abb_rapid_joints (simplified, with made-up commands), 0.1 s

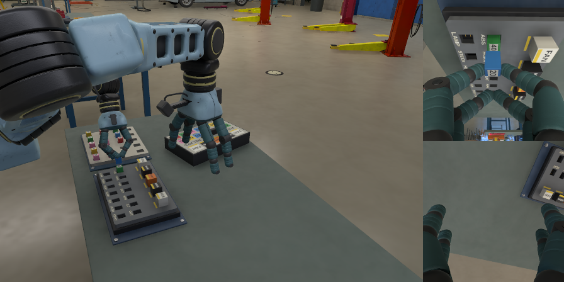R joints 26 121 -18 123 -61 84 110, 332 -397 273, 0 0 -100, 0 100 0, 112, tips 19 -66 131, 19 66 131, -19 66 131, -19 -66 131. L joints 101 34 -119 117 -75 42 53, 353 5 87, -14 -43 -89, 95 -30 0, 14, tips 19 14 130, 19 -16 130, -19 -7 127, -19 7 127. Torso joints 709. Base. Camera -57 -840 599, 61 64 -46, 73 -68 2
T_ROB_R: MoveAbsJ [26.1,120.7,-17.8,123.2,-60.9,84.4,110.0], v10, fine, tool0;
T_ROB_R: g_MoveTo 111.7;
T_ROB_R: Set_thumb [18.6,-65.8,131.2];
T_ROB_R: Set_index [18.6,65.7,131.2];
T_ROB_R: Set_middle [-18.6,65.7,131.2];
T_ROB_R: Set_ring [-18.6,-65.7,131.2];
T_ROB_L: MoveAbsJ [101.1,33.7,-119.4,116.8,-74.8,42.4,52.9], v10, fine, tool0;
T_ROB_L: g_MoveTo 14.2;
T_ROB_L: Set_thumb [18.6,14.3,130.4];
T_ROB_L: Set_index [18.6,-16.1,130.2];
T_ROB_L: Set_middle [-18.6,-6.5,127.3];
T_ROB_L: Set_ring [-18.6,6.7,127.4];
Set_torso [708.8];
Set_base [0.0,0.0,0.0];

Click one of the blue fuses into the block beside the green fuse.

T_ROB_R: MoveAbsJ [26.1,120.7,-17.8,123.2,-60.8,84.4,110.0], v10, fine, tool0;
T_ROB_L: MoveAbsJ [99.2,26.6,-119.5,114.6,-78.2,39.0,59.3], v300, fine, tool0;
T_ROB_L: g_MoveTo 0.1;
T_ROB_L: Set_thumb [18.6,7.6,127.9];
T_ROB_L: Set_index [18.6,-4.3,125.8];
T_ROB_L: Set_middle [-18.6,-3.3,125.7];
T_ROB_L: Set_ring [-18.6,3.3,125.7];
Set_base [0.1,-0.2,0.0];
